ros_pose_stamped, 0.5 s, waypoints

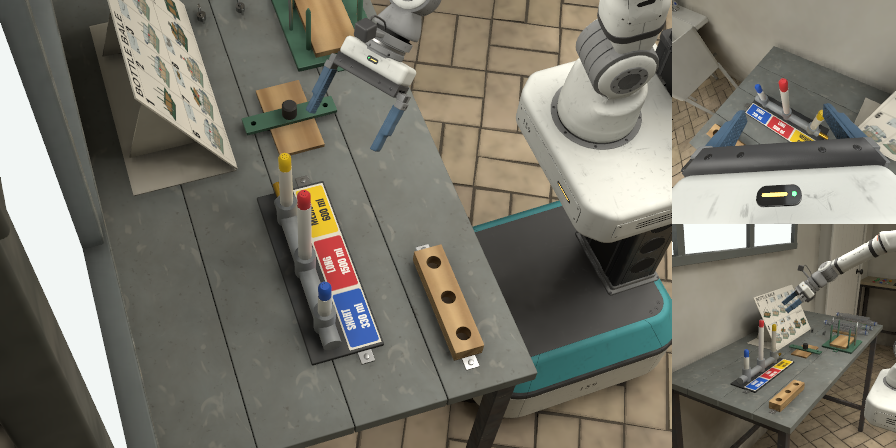R 572 52 310, 62 42 -66, 56 -83 0, 110. Base. Camera 937 976 1617, -19 -49 -85, -94 34 1
pose: {position: {x: 0.5720, y: 0.0525, z: 0.3101}, orientation: {x: -0.871, y: -0.266, z: -0.396, w: 0.122}}
gripper: {position: 0.1100}
base: {forward: 0.0000, left: 0.0000, turn_left: 0.000}

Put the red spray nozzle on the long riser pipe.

finished: true
